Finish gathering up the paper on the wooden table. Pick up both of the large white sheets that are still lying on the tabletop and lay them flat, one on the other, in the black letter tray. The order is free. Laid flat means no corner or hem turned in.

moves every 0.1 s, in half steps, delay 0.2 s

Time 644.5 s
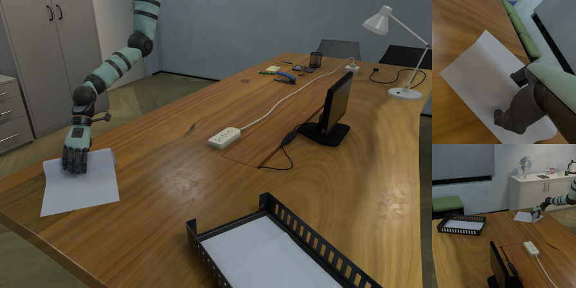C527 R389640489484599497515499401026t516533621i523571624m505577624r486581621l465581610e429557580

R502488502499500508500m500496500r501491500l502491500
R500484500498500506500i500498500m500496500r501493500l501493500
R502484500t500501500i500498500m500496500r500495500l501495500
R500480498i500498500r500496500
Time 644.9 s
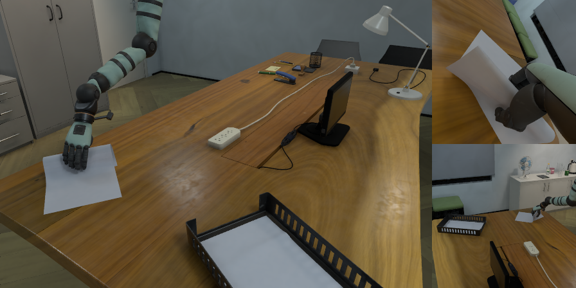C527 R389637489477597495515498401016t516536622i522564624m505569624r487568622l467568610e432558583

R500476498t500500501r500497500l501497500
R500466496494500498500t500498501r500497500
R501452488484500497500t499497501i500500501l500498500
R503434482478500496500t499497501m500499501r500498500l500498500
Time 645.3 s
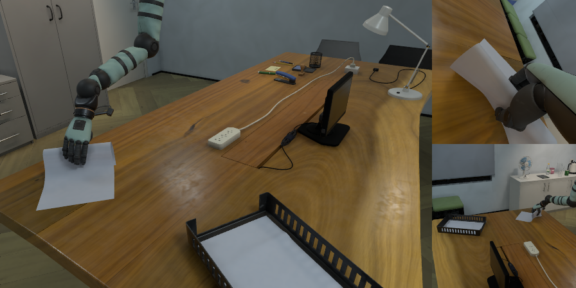C527 R389632489476597495515498401013t516536622i522562624m505565624r488562622l469563610e433558585

R504418476474500496500i500501501
R504410472473500494500r500498500l500498500
R506408471473500494500i500499500m500499500r500498500
R503404468476500496500m500499500l500498500
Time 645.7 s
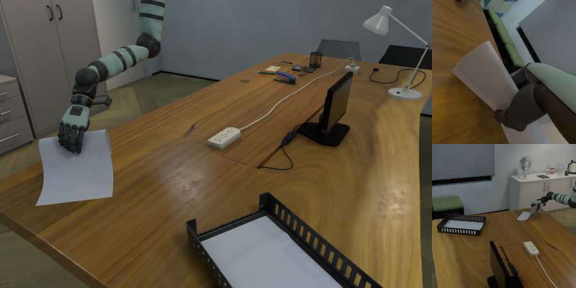C527 R389618484478595479515482403016t515532624i522563625m505565625r488560622l469561610e435559588

R506406469480500496500
R504404470482500497500m500499500r500499500
R504404474484500497500
R504410480488500497500
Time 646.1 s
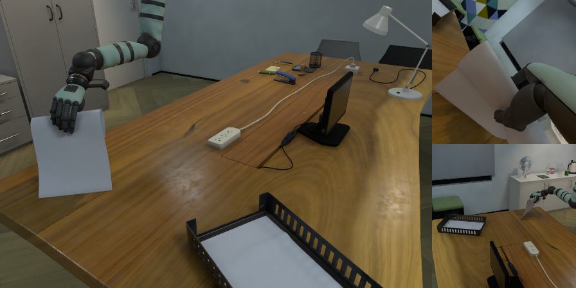C527 R391597477481591463514465407016t515532624i522562625m505564625r488558622l470559610e434559588

R503420484492500499500
R501440486494500498500
R501460490
R502478496
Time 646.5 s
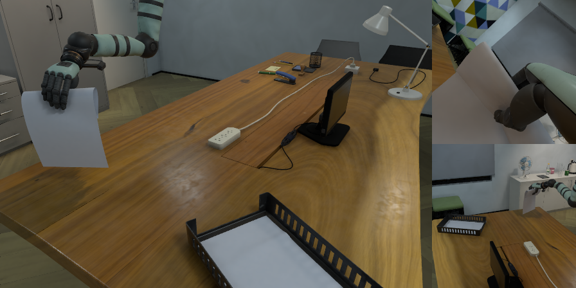C527 R391576472482587454513456411015t515532624i522562625m505563625r488557622l470558610e432558586

hold
hold
hold
hold
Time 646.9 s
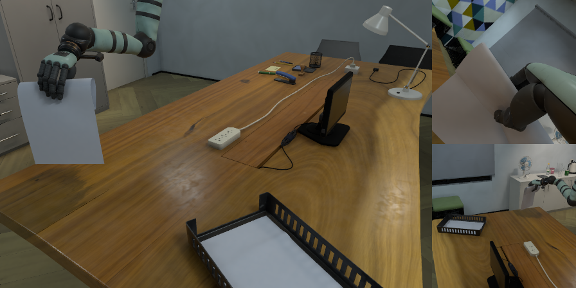C527 R392571471483587453513455412015t515532624i522562625m505563625r488557622l470558610e430558584

hold
hold
hold
hold
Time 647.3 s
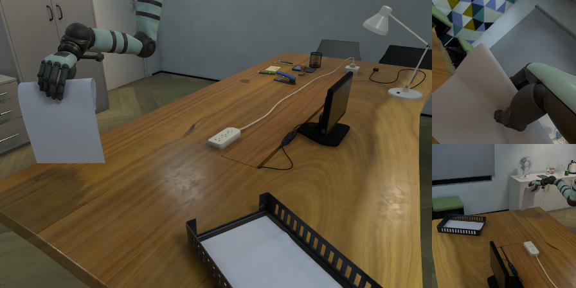C527 R392571471483587453513455412015t515532624i522562625m505563625r488557622l470558610e430558584

hold
hold
hold
B499501500
